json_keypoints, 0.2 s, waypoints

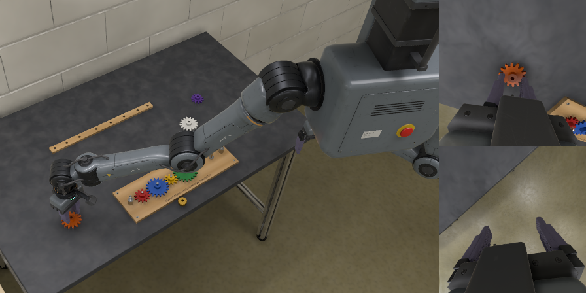R 242 -38 939, 0 0 -100, 0 -100 0, 94. L 138 801 877, 0 0 -100, 69 -72 0, 34. Base. Camera -843 716 2342, 61 -23 -76, -23 -97 11
{"right": {"points": [242.1, -38.2, 1059.2, 242.2, 18.7, 939.1, 242.2, -95.3, 939.2]}, "left": {"points": [138.0, 800.9, 997.5, 156.5, 781.1, 877.5, 119.5, 819.9, 877.4]}, "base": [0.0, 0.0, 0.000]}

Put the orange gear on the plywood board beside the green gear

{"right": {"points": [242.1, -38.1, 1059.2, 242.2, 18.8, 939.2, 242.2, -95.2, 939.3]}, "left": {"points": [138.0, 800.8, 989.5, 156.4, 781.1, 869.5, 119.5, 819.9, 869.4]}, "base": [0.1, 0.1, 0.000]}
